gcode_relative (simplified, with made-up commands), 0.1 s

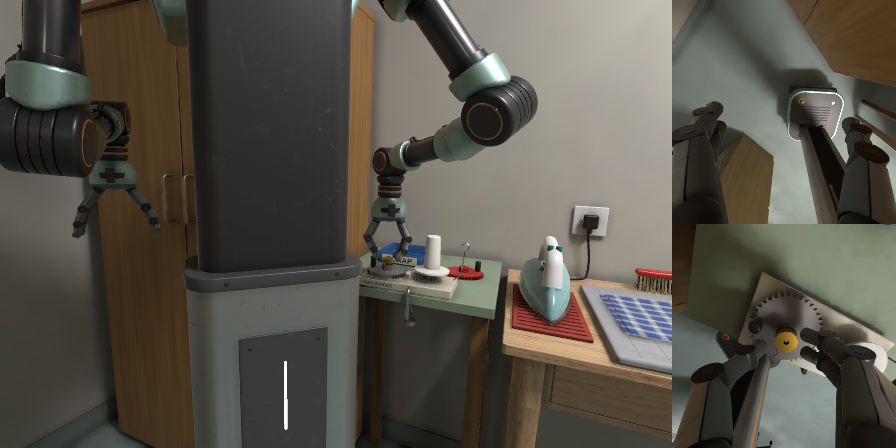R 263 -360 77, 0 1 -100, -29 -96 0, 36, tips 0 -27 146, 12 26 147, -12 26 147. L 349 259 158, 0 0 -100, 0 -100 0, 126, tips 0 75 145, 12 -74 147, -12 -74 147. Base. Camera -566 83 315, 93 -34 -17, -34 -94 2

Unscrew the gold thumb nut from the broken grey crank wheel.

T1 G91 G1 X-0.3 Y-0.4 Z-2.9 A0.0 B0.0 C0.0 S36.3
